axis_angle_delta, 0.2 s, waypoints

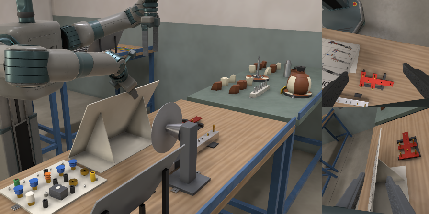R 472 58 259, -11 78 -62, 82 -28 -50, 50. L 447 377 370, 0 0 -100, 0 100 0, 128. Base. Camera 998 -1124 648, -30 89 -33, 95 32 -1

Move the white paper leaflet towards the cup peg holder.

right position: -0.7 0.2 -1.2
left position: -0.1 0.1 0.0; rotation: 0.28 -0.96 0.09 0.1
